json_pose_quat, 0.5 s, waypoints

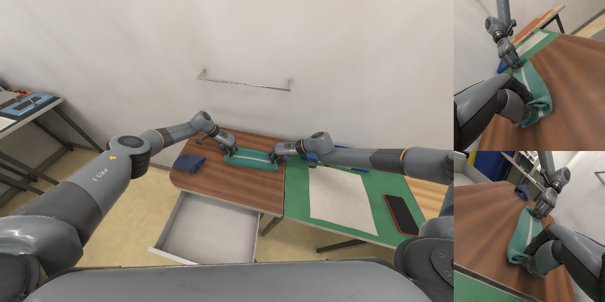R 543 -252 827, 7 11 -99, 39 91 13, 0, tips 16 38 124, 24 55 125, 6 55 124, -13 49 121. L 601 -25 825, -3 -10 -99, 19 98 -10, 1, tips 17 -41 123, 24 -58 124, 6 -59 124, -13 -53 121. Base. Head -2 52. Camera 126 -2 1442, 62 -2 -78, -3 -100 0
{"right": {"position": [0.543, -0.252, 0.827], "rotation": [0.023, 0.200, 0.978, 0.062], "gripper": 0.000, "thumb": [0.016, 0.038, 0.124], "index": [0.024, 0.055, 0.125], "middle": [0.006, 0.055, 0.124], "ring": [-0.013, 0.049, 0.121]}, "left": {"position": [0.601, -0.025, 0.825], "rotation": [0.011, -0.098, -0.994, 0.052], "gripper": 0.001, "thumb": [0.017, -0.041, 0.123], "index": [0.024, -0.058, 0.124], "middle": [0.006, -0.059, 0.124], "ring": [-0.013, -0.053, 0.121]}, "base": [0.000, 0.000, 0.000], "head": [-0.028, 0.899]}

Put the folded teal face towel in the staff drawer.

{"right": {"position": [0.522, -0.247, 0.869], "rotation": [0.037, 0.212, 0.975, 0.048], "thumb": [0.023, 0.077, 0.101], "index": [0.022, 0.030, 0.112], "middle": [0.006, 0.043, 0.118], "ring": [-0.013, 0.047, 0.121]}, "left": {"position": [0.582, -0.017, 0.866], "rotation": [0.034, -0.108, -0.993, -0.023], "gripper": 0.000, "thumb": [0.023, -0.077, 0.102], "index": [0.023, -0.035, 0.114], "middle": [0.006, -0.047, 0.119]}}
